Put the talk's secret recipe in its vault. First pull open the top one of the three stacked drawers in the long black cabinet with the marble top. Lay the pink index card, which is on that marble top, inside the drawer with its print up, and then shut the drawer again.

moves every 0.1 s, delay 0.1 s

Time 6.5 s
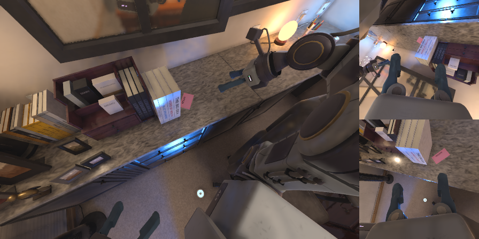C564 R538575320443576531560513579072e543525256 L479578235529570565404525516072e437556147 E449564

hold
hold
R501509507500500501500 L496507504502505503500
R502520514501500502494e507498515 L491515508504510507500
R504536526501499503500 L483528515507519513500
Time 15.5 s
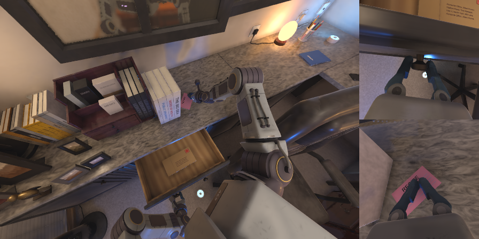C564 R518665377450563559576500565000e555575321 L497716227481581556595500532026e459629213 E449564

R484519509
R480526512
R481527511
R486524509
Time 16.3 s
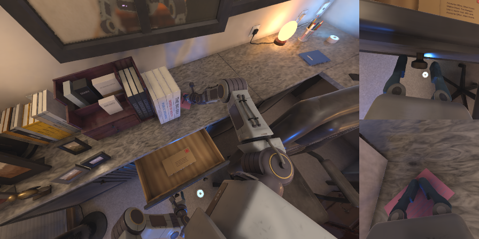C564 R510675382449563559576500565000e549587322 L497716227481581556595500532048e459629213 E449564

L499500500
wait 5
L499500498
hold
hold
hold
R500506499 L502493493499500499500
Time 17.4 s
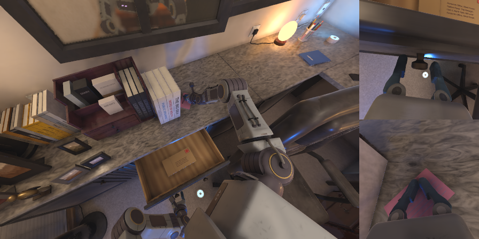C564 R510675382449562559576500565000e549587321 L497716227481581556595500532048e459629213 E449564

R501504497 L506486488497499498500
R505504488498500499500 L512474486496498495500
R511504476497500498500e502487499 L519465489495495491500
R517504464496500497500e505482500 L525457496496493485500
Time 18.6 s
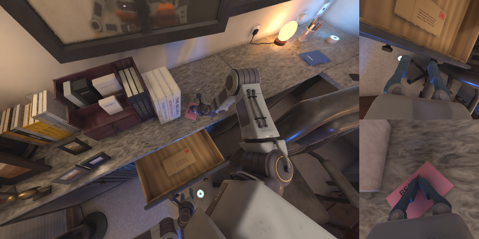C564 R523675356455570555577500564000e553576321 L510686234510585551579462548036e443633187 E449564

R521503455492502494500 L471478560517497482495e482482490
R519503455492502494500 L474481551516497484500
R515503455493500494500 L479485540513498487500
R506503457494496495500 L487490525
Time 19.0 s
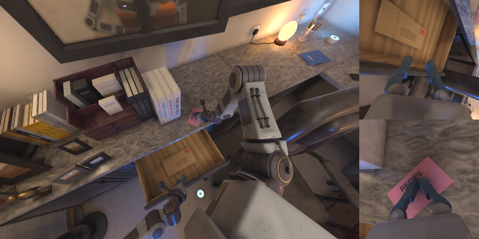C564 R528675343460576551578500562000e554572320 L503680251522573565569441543028e438628182 E449564

R495503460496491496500
R481502465497485497500 L497498505502500498500
R471502469498481498500
R468502474498481499500e482501498
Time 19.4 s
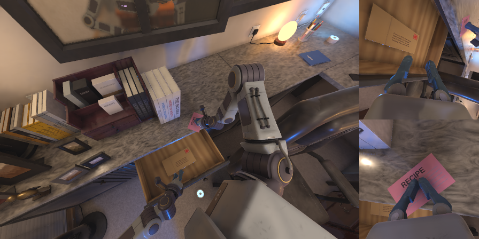C564 R527675332459580544572499569000e553571320 L500678256525568569565435540028e436627182 E449564

R472502479499483500500e483502498
R481502487 L499500499
hold
hold
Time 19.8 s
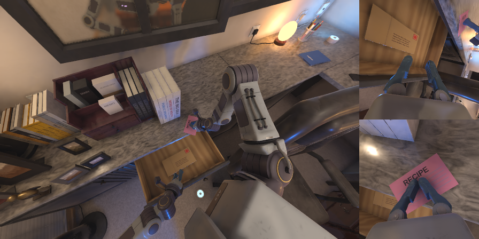C564 R519675326453580536560499580000e548571319 L500678256526568569565435540028e437627182 E449564

hold
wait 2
R502502493
R505502487 L500500501
R508502481 L503500507501499497500
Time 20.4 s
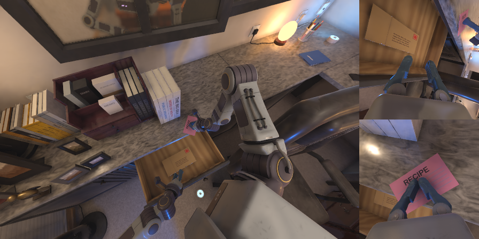C564 R518675326452580536559500581000e547571319 L500678256526568569565435540028e436627182 E449564

R510502480 L508499516503497494500
R508496484 L514499530505495489500
R507488491 L520498543507494484500e520517520
R510477501499502500500 L523497551508493481500e526519524
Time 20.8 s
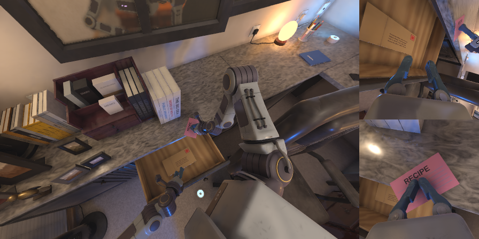C564 R521675321452580536559500581000e549573320 L502678260527565571561431540028e438628184 E449564

R517468512499504500500 L524496557509492479500e531521525
R531466524499508499500 L525495558510492479500
R544467533499511499500 L525496558510491479500
R553469540499514498500 L525495558510491479500
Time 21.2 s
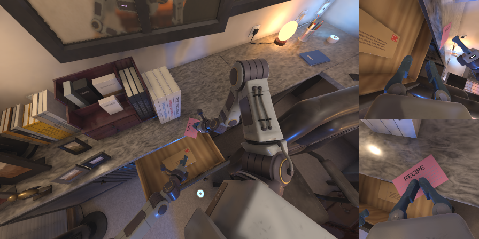C564 R525667322453581536562500579000e553564318 L509678276533553578542418538028e447634192 E449564

R556471542499515498500 L524496557510491479500
R550475538499514498500 L520496549508493482500
R541480531499512499500 L515497538507494486500
R527487520 L509498523504496491500
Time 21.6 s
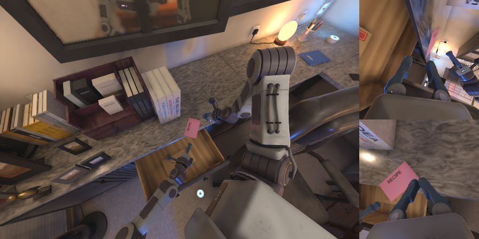C564 R541658334460582541572500569000e559554313 L516677294536537586520407532028e459638201 E449564

hold
L502499504
hold
hold
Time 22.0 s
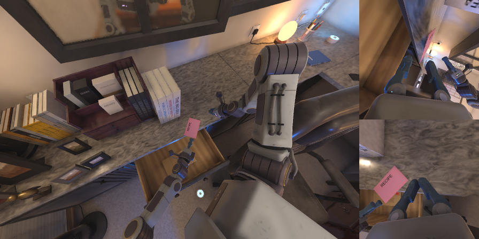C564 R547655339463582543576500565000e561551311 L519676299536531588512405529028e465639204 E449564

R501500500
hold
L500500501
R500500500 L501501501
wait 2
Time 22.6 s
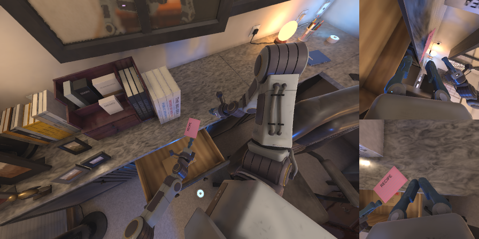C564 R548655339463582543576500564000e561551311 L519676300536531588512405529028e465639204 E449564

hold
hold
L502500505e506501502
Re495501501 L504500511e510500506
L507499519
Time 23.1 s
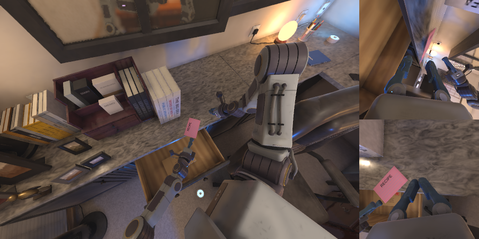C564 R548655339463582543576500564000e561551311 L519676300536531588512405529028e465640205 E449564

L509500525
L509499525
L508499521
L505499513500500500500
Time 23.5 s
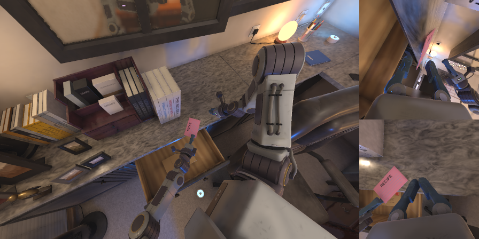C564 R548655339463582543577500564000e559551311 L522676306536531588512405529028e471638209 E449564

hold
hold
L500501501500500500472
hold
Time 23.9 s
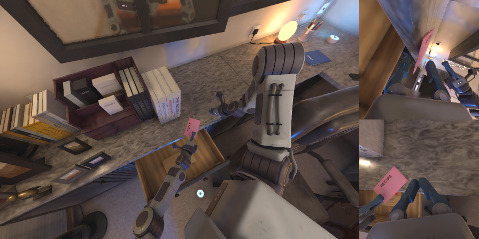C564 R548655339463582543577500564000e559551311 L523676310536531588512405529028e474637212 E449564

hold
L500500500
hold
hold
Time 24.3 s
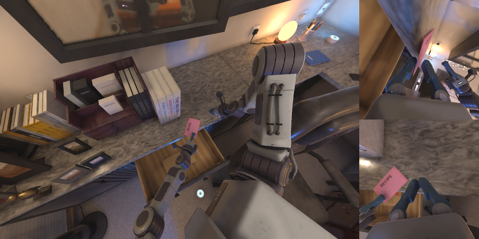C564 R548655339463582543577500564000e559551311 L523676310536531588512405529006e474637212 E449564

hold
hold
L500499499
L499496498
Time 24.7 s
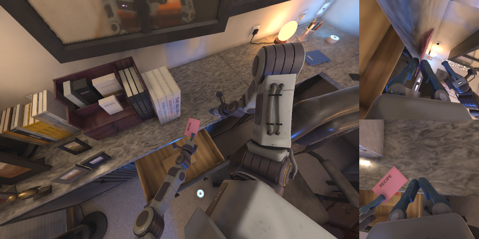C564 R548655339463582543577500564000e559551311 L523676310536531588512405528002e474637212 E449564

L498490496
L497483493
L496477491
L496477491
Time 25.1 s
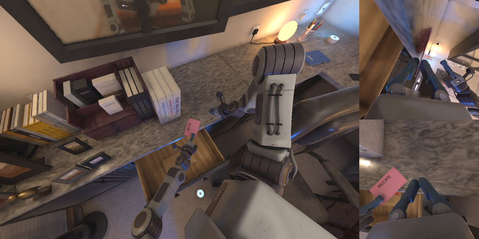C564 R548655339463582543576500564000e559551311 L522674309536531588512405529001e472637211 E449564

L497480492
L498487495
L499492498
hold
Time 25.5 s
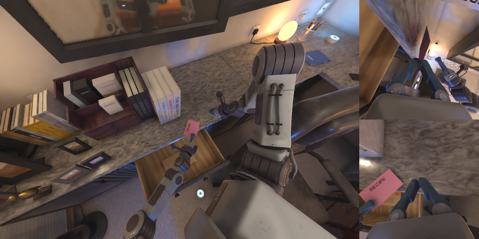C564 R548655339463582543576500564000e559551311 L521667306536531588512405529001e466636210 E449564

hold
hold
hold
L497499490499499500500e495505490
L493497478498497500500
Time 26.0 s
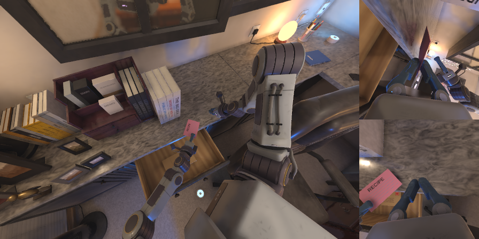C564 R548655339463582543577500564000e559551311 L521667306536531588512405529001e466636210 E449564

L487495460497495501500
L482493445496493501500
L479491435496492502500e468508451
L477491431495491502500e470507447
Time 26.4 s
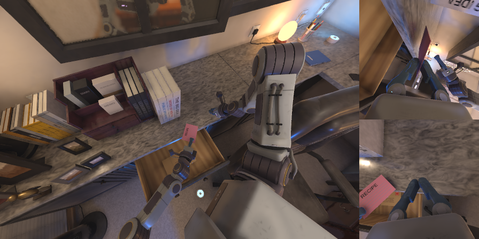C564 R548655339463582543576500564000e559551311 L518665297532534589511406532001e460638202 E449564

L476494432495491501500e475505446
L474498437494490501500e480503448
L468511449491488501500e486501455
L461525463488486501500e491500464
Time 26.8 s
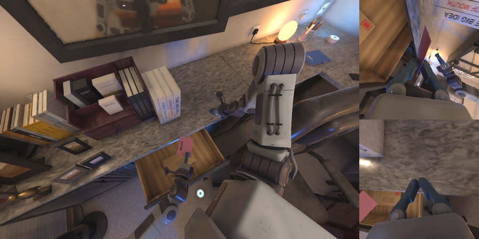C564 R548655339463582543576500564000e559551311 L511663276524539589510408537001e451640186 E449564

L454539478486483501500
L450549488484482500500
L447554493483481500500
L446556495483480500500e500501494
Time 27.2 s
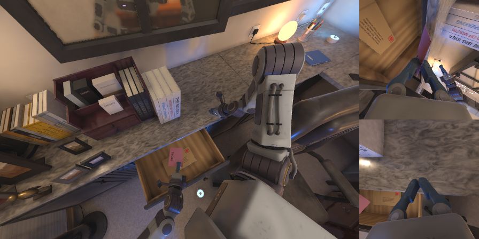C564 R548655339463582543576500564000e559551311 L498672267510550586503414550001e449640177 E449564

L445556497483481501500e502502497
L445555499485482501500e504504500
L445551504489485501500e504503505
L444546511494488501500e504502509
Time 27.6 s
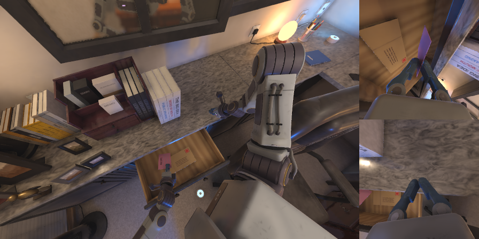C564 R548655339463582543577500564000e559551311 L482689266493564576492423564001e449640176 E449564

L443540520500492501500e505501515
L444534528505496501500e506501521
L453529530506498501500
L465526527505499501500
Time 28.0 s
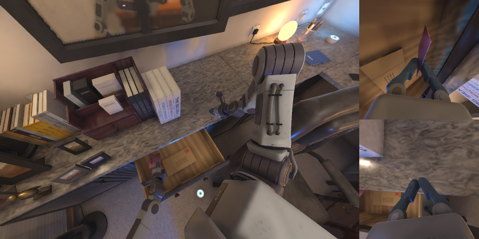C564 R548655339463582543577500564000e559551311 L465703271485567573486425565001e450641179 E449564

L479524519
L489524511
L495520505
L498516501
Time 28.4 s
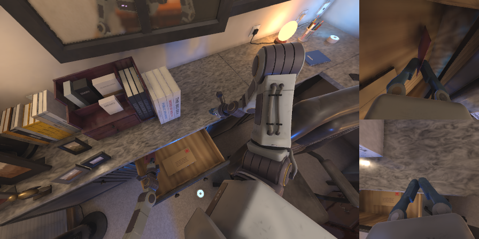C564 R548655339463582543577500564000e559551311 L456711278483563576486423562001e454642187 E449564

L499510500
hold
hold
hold
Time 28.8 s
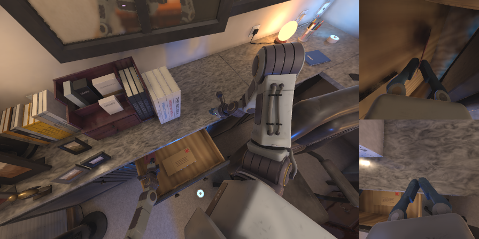C564 R548655339463582543577500564000e559551311 L455715279484563576486422562001e457642189 E449564

hold
L500500500500500500516
hold
hold
hold
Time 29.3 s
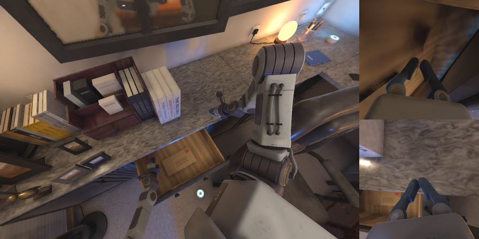C564 R548655339463582543577500564000e559551311 L455715279484563576486422562008e457642189 E449564

hold
hold
L499501501
L498505502
L497510503
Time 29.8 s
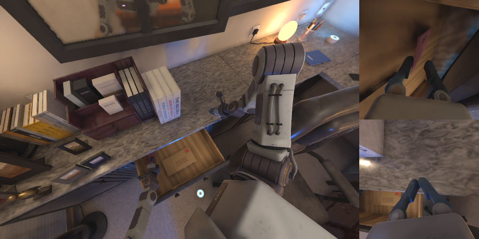C564 R548655339463582543577500564000e559551311 L455715279484563576486422562022e457642189 E449564

L497515503
L498515500499500500500
L501505491497500500500
L505489481495500499500
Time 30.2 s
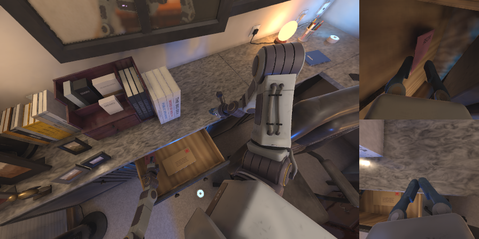C564 R548655339463582543577500564000e559551311 L454719279484563576486422562022e460643192 E449564

L511468475492500498500e468492463
L515453475491500498500
L516449479491501498500
L514454485493501499500
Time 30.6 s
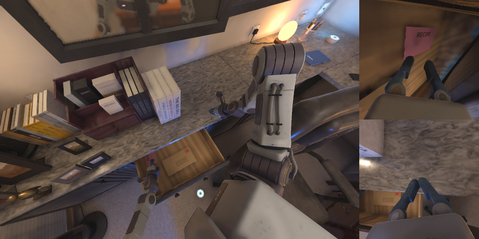C564 R548655339463582543576500564000e559551311 L457713273484568571485427567022e453641184 E449564

L510469490
hold
hold
L501497500499500500500
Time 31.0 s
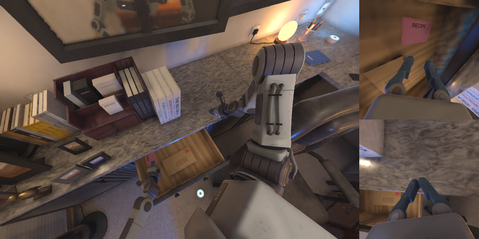C564 R548655339463582543576500564000e559551311 L460701269485573567485431571022e447638179 E449564

hold
hold
hold
L504495492499497499496
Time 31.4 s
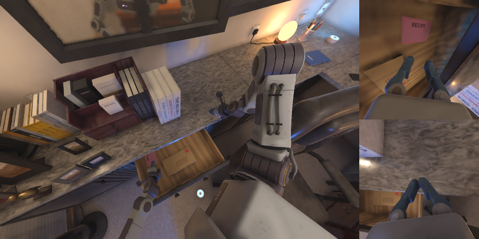C564 R548655339463582543577500564000e559551311 L461701269485573567485432572022e446638179 E449564

L510489483498494499488
L517480468496490498500
L524473456494487498482e498500471
L528470447493488498500e497498469
